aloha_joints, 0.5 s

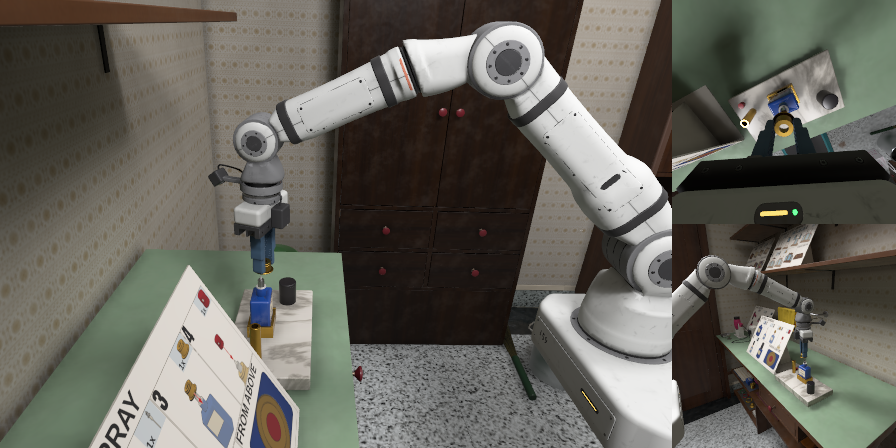R joints 8 41 76 0 63 -167, 692 -87 176, 0 0 -100, -36 -93 0, 25. Torso joints 444. Camera 608 629 573, -5 -91 -41, -100 4 4
[0.136, 0.714, 1.322, -0.004, 1.107, -2.908, 0.23, 0.444]

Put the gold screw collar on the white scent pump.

[0.140, 0.738, 1.288, 0.000, 1.116, -2.927, 0.02, 0.444]
